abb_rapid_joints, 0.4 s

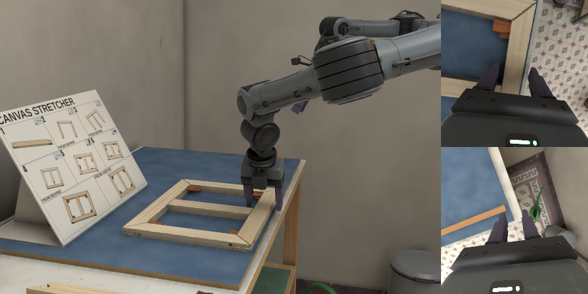R joints 92 44 -91 103 -74 -19 -39, 577 -210 182, 42 4 -91, 9 -100 0, 32. L joints 69 71 -89 107 -57 2 -131, 432 310 36, 10 -37 -93, -96 -27 0, 63. Torso joints 456. Base. Camera -83 1345 460, 51 -82 -24, -85 -53 1
T_ROB_R: MoveAbsJ [91.9,44.4,-91.2,103.3,-74.3,-18.6,-38.7], vmax, fine, tool0;
T_ROB_R: g_MoveTo 32.2;
T_ROB_L: MoveAbsJ [69.0,70.8,-89.4,107.4,-56.6,2.5,-130.9], vmax, fine, tool0;
T_ROB_L: g_MoveTo 62.8;
Set_torso [455.6];
Set_base [0.0,0.0,0.0];

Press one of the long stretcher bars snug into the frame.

T_ROB_L: MoveAbsJ [68.4,70.6,-89.6,107.0,-55.9,2.1,-131.3], vmax, fine, tool0;
T_ROB_L: g_MoveTo 22.8;
Set_base [0.0,-0.1,0.0];
